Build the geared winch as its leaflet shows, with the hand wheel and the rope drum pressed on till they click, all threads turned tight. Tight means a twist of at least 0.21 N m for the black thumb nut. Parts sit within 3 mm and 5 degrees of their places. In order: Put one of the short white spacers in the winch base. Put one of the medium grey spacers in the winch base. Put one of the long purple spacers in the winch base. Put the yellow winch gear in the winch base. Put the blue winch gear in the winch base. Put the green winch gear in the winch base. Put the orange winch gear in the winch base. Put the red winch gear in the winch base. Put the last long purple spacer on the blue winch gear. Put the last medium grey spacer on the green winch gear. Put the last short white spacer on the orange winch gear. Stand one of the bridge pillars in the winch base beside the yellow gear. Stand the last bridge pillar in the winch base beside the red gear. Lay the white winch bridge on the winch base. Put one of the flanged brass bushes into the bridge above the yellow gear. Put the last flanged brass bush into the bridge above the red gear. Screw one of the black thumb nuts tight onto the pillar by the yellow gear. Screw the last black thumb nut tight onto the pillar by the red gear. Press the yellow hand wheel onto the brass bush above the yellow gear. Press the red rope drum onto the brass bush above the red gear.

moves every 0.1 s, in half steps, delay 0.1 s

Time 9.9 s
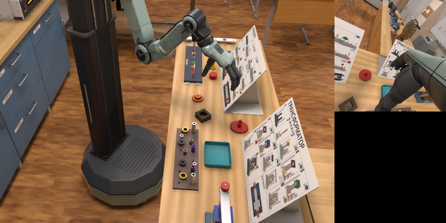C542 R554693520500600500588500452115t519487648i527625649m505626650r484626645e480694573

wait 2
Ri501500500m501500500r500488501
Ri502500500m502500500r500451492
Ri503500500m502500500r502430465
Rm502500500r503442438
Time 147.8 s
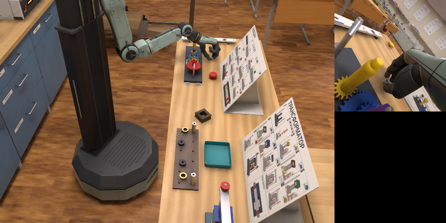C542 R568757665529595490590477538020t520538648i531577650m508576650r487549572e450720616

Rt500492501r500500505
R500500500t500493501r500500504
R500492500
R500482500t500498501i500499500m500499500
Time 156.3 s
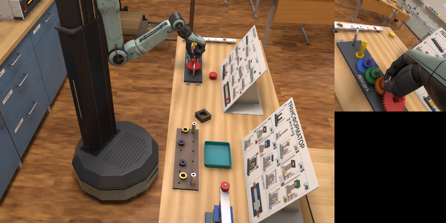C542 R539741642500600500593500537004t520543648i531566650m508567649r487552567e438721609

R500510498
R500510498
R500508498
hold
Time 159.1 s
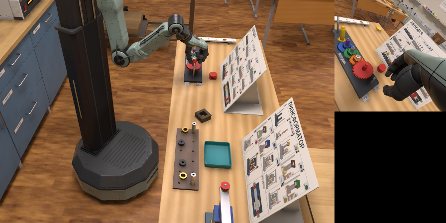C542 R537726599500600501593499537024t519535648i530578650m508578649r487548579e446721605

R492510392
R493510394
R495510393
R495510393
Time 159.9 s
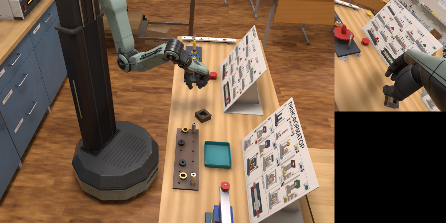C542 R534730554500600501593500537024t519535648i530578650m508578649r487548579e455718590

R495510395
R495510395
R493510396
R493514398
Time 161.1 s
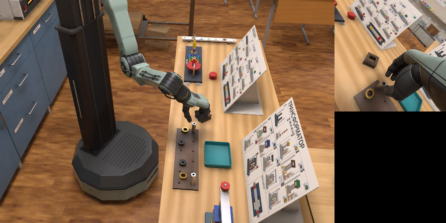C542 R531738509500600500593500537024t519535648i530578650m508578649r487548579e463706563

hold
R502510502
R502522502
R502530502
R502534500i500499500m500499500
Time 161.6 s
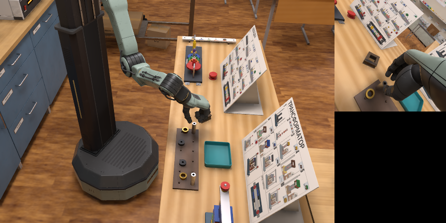C542 R531740509500600500593500537024t519535648i530578650m508578649r487548579e462706563

R500530500t500503500i500496500m500496500
R498522500
R498510500i500496500m500496500
Rt500503500i500496500m500496500
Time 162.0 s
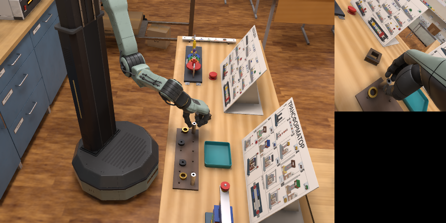C542 R532747509500600500593500537018t519537648i530574650m508574649r487548579e462707565

Ri500496500m500496500
Rt500503500i500496500m500496500
Rt500503500i500496500m500496500
Ri500495500m500496500
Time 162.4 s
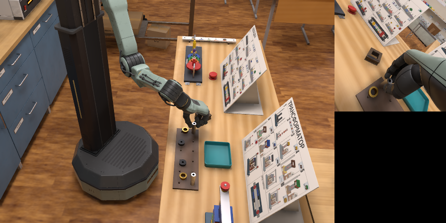C542 R532747509500600500593500537012t519539648i531571650m508570650r487548579e462707565

Rt500498500i500501500m500495500
Rt501503499i500498499m500499499
R500496502t501510497i499496498m500498498r500501497
R502472514t501512497i499495498r500500496
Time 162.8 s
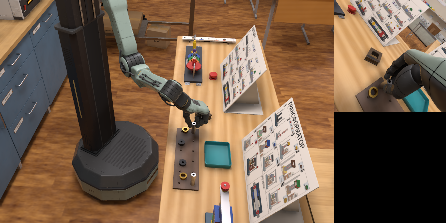C542 R532746509500600500593500537010t520539648i531569650m508567650r487548579e462707565

R503446532m500497498
R504444560500498500500i499495498m500496498r500500497
R506454584500496500500t501510497i499493498m500495498r500500497
R506466598t501512497r500500497
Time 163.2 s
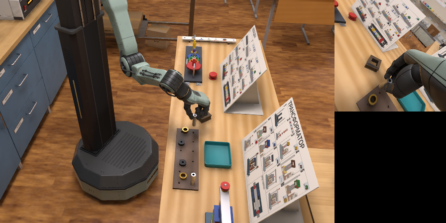C542 R532736519500600499593500538007t520542648i531569650m508567649r487549575e461710571

R507472602t501513496m499494497r500501497
R507476602502496500500i498492497r500501497
R507480602m499493497r500501497
R507480602502496502500
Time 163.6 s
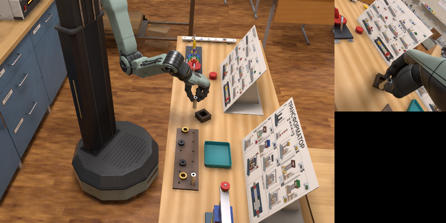C542 R534730541500600499592500539006t519542648i531568650m508567649r487549571e458715583

R507480604t502513496m500494498r500501498
R507480604502496500500
R507482604
R507482602502498500500r499501499
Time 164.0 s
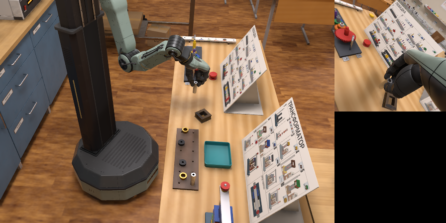C542 R535725564500600499591501542006t519542648i531568650m508567649r487550568e455718593

R507480602502496500500
R509480602
R509480602
R507480602502496500500
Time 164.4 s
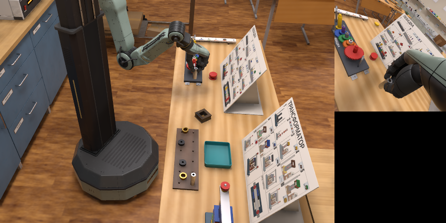C542 R537721587500600499590501543006t519542648i531568650m508567649r486551567e453719600

R507480602
R507480602502496500500
R506480600
R506480600502496500500
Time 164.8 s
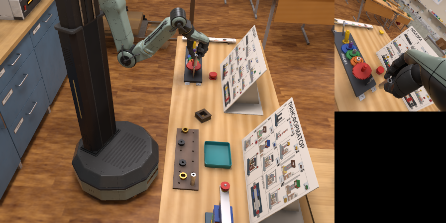C542 R538717609500600498589501545006t519542648i531568650m508567649r486551567e454719605

R507480602
R507480602504498499500
R509480602504496499500
R508480600502496500500
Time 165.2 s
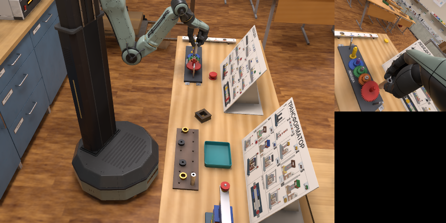C542 R539713629500600499588501547006t519542648i531568650m508567649r486551567e457719609

R506478600
R507480602502498500500
R507480602502496500500
R507482602
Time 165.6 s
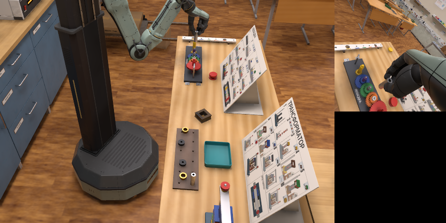C542 R541708652499600499588501548006t519542648i531568650m508567649r486551567e464717617

R507488602502496500500
R507498602
R506510600502498498500
R507532590502498498500
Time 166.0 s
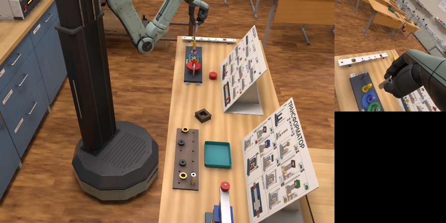C542 R542706675499600499586501551006t519542648i531568650m508567649r486551567e470713628

R506554572502496500500
R503562544
R501558518
R501536504
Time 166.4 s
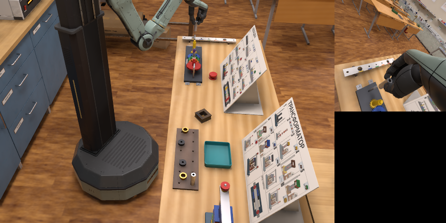C542 R543716691499600499585501552006t519542648i531568650m508567649r486551567e467713633

hold
hold
hold
hold
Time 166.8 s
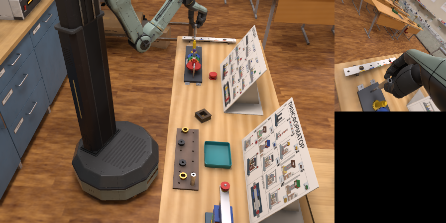C542 R543720692500600500585500552006t519542648i531568650m508567649r486551567e465714631

R500502500
R500506500
R500508500
R502510500
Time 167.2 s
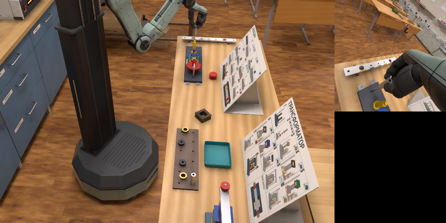C542 R543721692500600500585500552006t519542648i531568650m508567649r486551567e465714631

R502510500
R500510500
R498510500
R498510500
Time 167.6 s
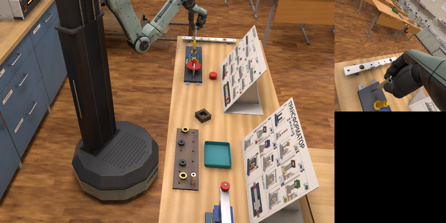C542 R544724692500600500585500552006t519542648i531568650m508567649r486551567e464715630

hold
hold
hold
R500520498
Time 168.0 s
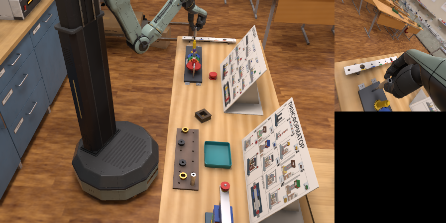C542 R543725692500600500585500552006t519542648i531568650m508567649r486551567e463715630

R500544498
R500556498
R500558498
R500556498
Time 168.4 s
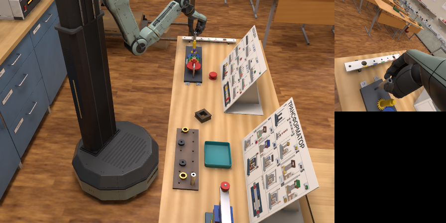C542 R544734692499600500585501552006t520542648i531568650m508567649r486551567e460716627

R500548498
R500536498
R500524500t500510497i499494498m500496498
R500514500t500503499i500498499m500499499
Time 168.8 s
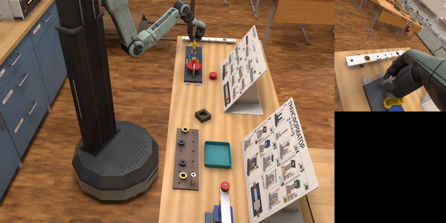C542 R543744692499600500585501552006t520542648i531568650m508566649r486551567e456718624

R500506500t500499500i500501500m500501500
hold
Ri500501500m500501500
Rt500499500i500501500m500501500
Rt500497500i500503500m500503500
Rt500493500i500508500m500509500r500499503
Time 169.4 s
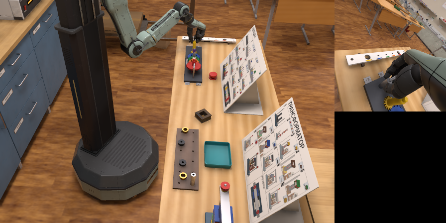C542 R543745692500600500585500552011t519539648i531570650m508569649r486551567e456718624

Ri499507500r501497507
Rt500497500i499504500r501497508
R500494500t500501500r500499507
R500462500r500500505
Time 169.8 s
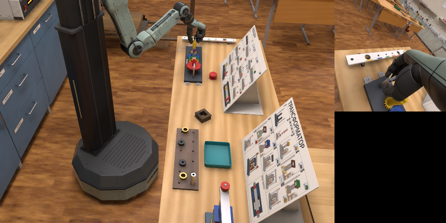C542 R543745692500600500585500552025t519534648i530577650m508577649r487548574e456718624

R499432494t500500501i500501500m500501500
R499426468500506500500r500500502
R496438438500510500500
R494460412498514500500
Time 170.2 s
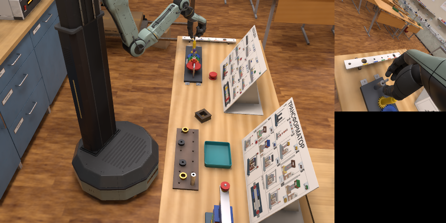C542 R543732687500600500587500550025t519534649i530578650m508578649r486548579e458717624

R493480398498516500500
R492492392498516502500
R492498390498516502500
R492502392498516500500
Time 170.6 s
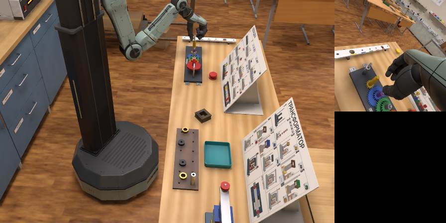C542 R542727665500600500592500539025t519534649i530578650m508578649r486548579e451720616

R492504392498516500500
R492504390498516500500
R492504390498516500500
R492504392498516500500
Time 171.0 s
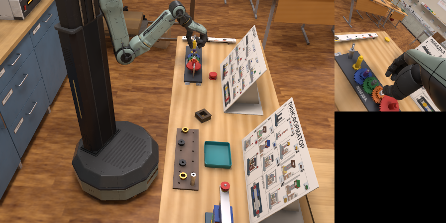C542 R540728644500600501596500530025t519534649i530578650m508578649r486548579e445721611

R492504392498516500500
R492504392498516500500
R492504392498516500500
R494504390498518500500
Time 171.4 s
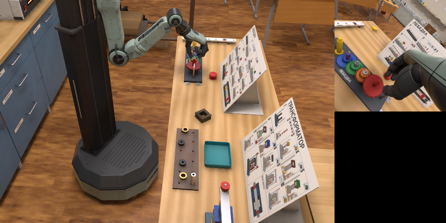C542 R538729617500600501599500516025t519534649i530578650m508578649r486548579e439721608

R494504390498518500500
R492504392496516501500
R492504392496516501500
R492504392498516500500
